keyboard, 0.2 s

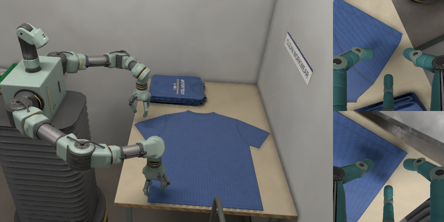R -14 1087 942, 0 100 0, -100 0 6, 56, tips 0 -36 146, 31 18 146, -31 18 146. L -95 1043 1445, 0 100 0, -100 0 6, 56, tips 0 36 146, 31 -18 146, -31 -18 146. Base. Camera 1936, 2 58 81, 100 -4 0

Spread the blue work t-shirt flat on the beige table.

R> f5 L> d2 f14 s3
